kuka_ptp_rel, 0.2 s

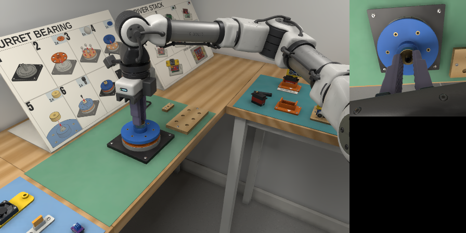R joints 53 93 -81 107 -84 97 -138, 720 2 77, 1 0 -100, 21 -98 0, 16. Torso joints 595. Base. Camera 311 434 453, 48 -69 -53, -82 -57 0

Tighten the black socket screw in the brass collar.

PTP_REL {A1 -0.17, A2 -0.35, A3 0.24, A4 -0.12, A5 -0.24, A6 0.49, A7 -16.89}
